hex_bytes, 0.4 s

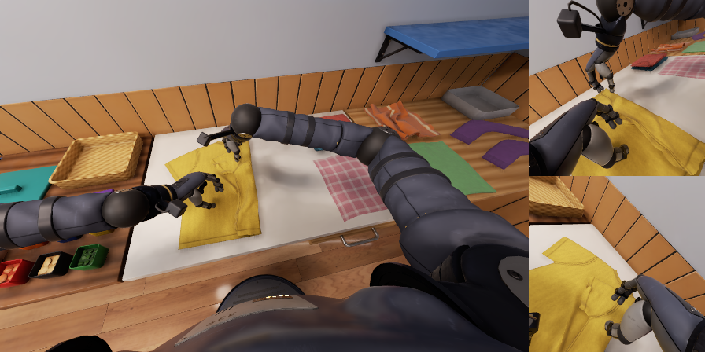R -105 438 422, -1 100 1, -49 -1 87, 36, tips 15 21 124, 23 73 126, 7 73 125, -10 40 66, -22 39 60. L -147 458 265, 40 91 9, -23 19 -95, 36, tips 15 -22 124, 24 -72 125, 7 -72 125, -10 -40 66, -21 -39 60. Base. Head -11 53. Camera 1333, 0 80 60, 100 0 0

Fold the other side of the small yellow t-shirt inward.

79068F7857F08027E49EE8008008008008008008008008008008008008008008004AC71265F7C06F75A5A09800800800800800800800800800800800800800800800800800800800800
